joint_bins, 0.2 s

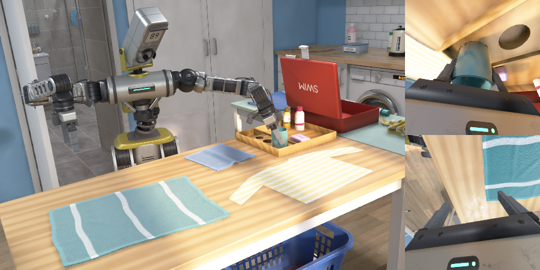R joints 106 45 -91 72 -82 104 -78, 521 -308 201, 0 0 -100, 96 28 0, 110. L joints 33 75 -28 100 53 -92 76, 434 522 57, 20 38 -90, -87 49 1, 66. Torso joints 382. Base. Camera 1960 -198 650, -92 23 -32, 26 96 -7

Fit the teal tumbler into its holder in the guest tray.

128 128 128 128 128 128 128 255 128 128 128 128 128 128 128 194 128 128 128 128
